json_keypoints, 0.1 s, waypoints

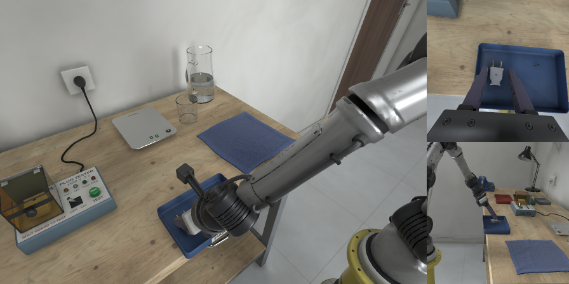R 341 313 45, 59 0 -81, -1 -100 0, 40. Camera 68 448 516, 61 -47 -64, -61 -79 0
{"arm": {"points": [269.8, 312.5, 142.2, 340.7, 342.4, 45.5, 340.4, 282.7, 45.3]}}

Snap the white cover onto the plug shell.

{"arm": {"points": [262.3, 301.7, 180.6, 333.8, 340.3, 83.7, 332.8, 260.8, 83.9]}}
